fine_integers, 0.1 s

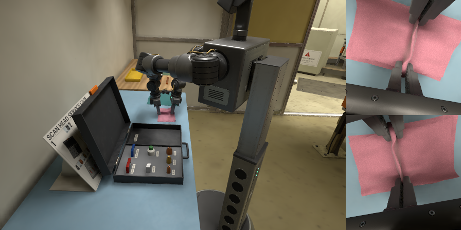R 463 -80 28, 13 12 -98, 70 -72 0, 3. L 530 -19 23, -12 -12 -99, -70 71 0, 9. Base. Camera -294 965 697, 51 -72 -47, -80 -60 3
46324,-8021,2838,-28434,-11551,-2540,326,52972,-1921,2329,11267,-27624,989,859,0,0,0

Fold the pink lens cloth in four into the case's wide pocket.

46309,-8074,4298,-28435,-11569,-2515,0,52896,-1884,3845,11274,-27608,981,414,-1,0,2
